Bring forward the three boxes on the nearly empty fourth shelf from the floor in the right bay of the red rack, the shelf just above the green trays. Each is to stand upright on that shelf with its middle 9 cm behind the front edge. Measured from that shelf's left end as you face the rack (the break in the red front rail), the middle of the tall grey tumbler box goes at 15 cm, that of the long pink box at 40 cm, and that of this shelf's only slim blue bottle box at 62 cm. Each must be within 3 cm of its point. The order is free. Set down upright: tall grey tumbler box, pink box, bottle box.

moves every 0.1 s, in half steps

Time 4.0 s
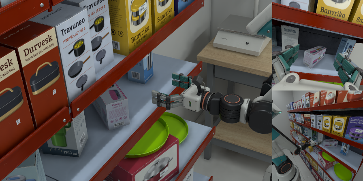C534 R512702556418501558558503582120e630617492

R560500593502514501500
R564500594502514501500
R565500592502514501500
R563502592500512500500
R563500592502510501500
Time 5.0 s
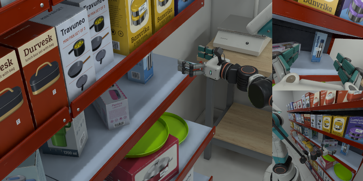C534 R538704609425500567567501575120e615617504

R482510601501492498500
R460514592501490498500
R444518583500488500500
R434524573500486500500
R432528568500486500500
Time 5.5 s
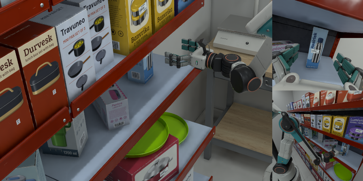C534 R524710633418500557557500582120e604623530

R436530561500486500500
R445530552500488500500
R462522534500490500500
R477514518500494500500
R490504505
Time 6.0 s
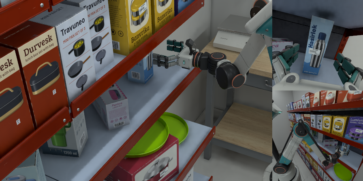C534 R512717645413500549549500587120e597632547

hold
hold
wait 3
R501496496
R504494495
hold
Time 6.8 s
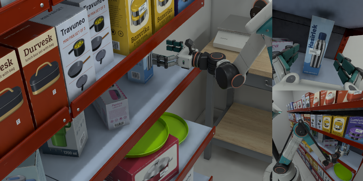C534 R512716645413500550550500587120e596632547

hold
hold
R492496499
R482498505500498500500
R464500514
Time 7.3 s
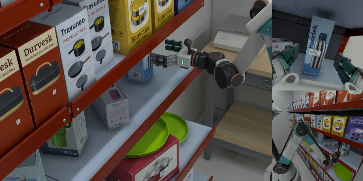C534 R510716645413500549549500587120e596633547

R451500520
R449500521
R454498519
R463496517
R468496513
